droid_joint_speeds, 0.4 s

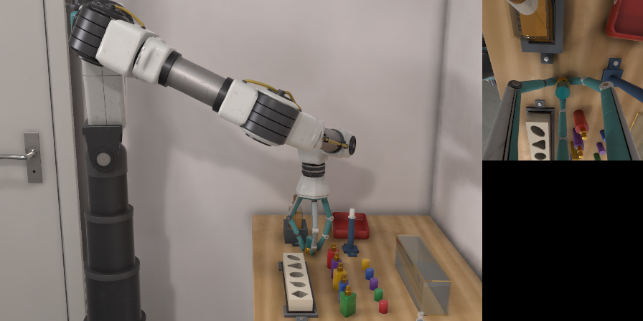R joints 65 22 -93 73 -109 71 -90, 521 -24 15, 0 0 -100, 82 -57 0, 25, tips 0 -20 198, 16 10 199, -16 10 199. Torso joints 497. Base. Camera 154 -1586 684, 11 96 -26, 99 -12 0

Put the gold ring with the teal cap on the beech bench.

[0.00, 0.00, 0.00, 0.00, 0.00, 0.00, 0.00, 0.84, 0.000, -0.045, 0.013, 0.058, 0.033, 0.023, -0.056, 0.036, 0.023, 0.000, 0.000, 0.000, 0.000]
